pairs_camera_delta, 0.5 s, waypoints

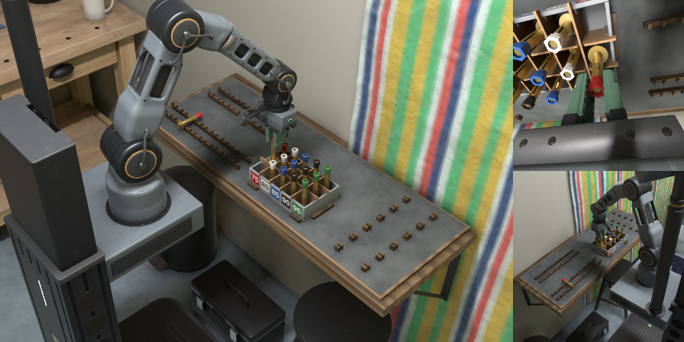R 51 -86 1767, -1 77 63, -66 -48 58, 15. Base. Camera 1216, 1 -76 -65

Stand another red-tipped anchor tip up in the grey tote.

position x=-1 y=+33 z=+28 rotation rx=+0.5 ry=+0.2 rz=-0.2 grip=-6 | base forward=+0 left=+0 turn_left=+0.0
